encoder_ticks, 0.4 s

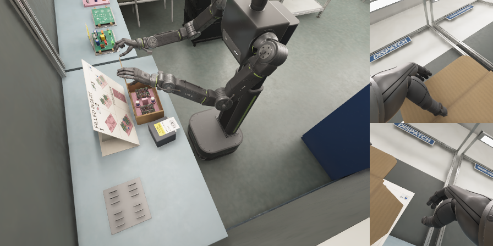R joints 19 30 -18 86 70 7 -25, 668 -254 1070, 87 28 -42, 46 -12 88, 27, tips 13 19 105, 20 59 106, 5 59 105, -8 34 55, -18 33 50. L joints 26 0 -21 90 0 -13 9, 670 8 1137, 84 -32 -44, -41 16 -90, 78, tips 13 6 104, 18 -85 106, 3 -85 105, -11 -85 102, -24 -84 88. Torso joints 840. Base. Camera 680 694 1839, -23 -45 -86, -94 35 7
2259,2385,1848,3026,2848,2127,1768,27,13,19,105,20,59,106,5,59,105,-8,34,55,-18,33,50,2341,2043,1808,3074,2043,1896,2152,78,13,6,104,18,-85,106,3,-85,105,-11,-85,102,-24,-84,88,840,0,0,2048

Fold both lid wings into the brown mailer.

2277,2366,1845,3008,2844,2122,1760,33,13,14,105,20,64,106,5,64,105,-8,34,55,-18,33,50,2331,2043,1808,3064,2041,1917,2151,79,13,7,104,18,-85,105,3,-85,105,-11,-85,102,-23,-84,88,840,0,0,2048
